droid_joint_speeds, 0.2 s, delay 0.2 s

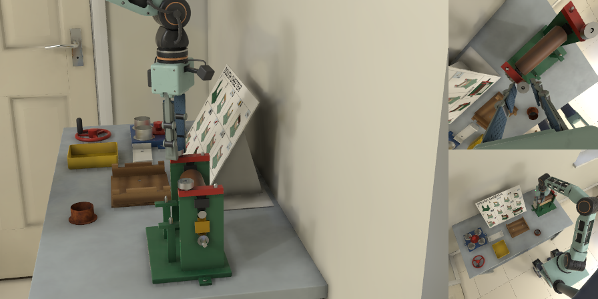R joints 35 43 41 83 -30 65 -143, 586 -92 206, 0 -1 -100, -44 -90 1, 38. Torso joints 404. Base. Camera 477 -1395 658, 15 93 -33, 99 -16 -1

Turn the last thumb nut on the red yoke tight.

[0.00, 0.00, 0.00, 0.00, 0.00, 0.00, -0.01, 1.00, 0.000, 0.000, 0.000, 0.00]
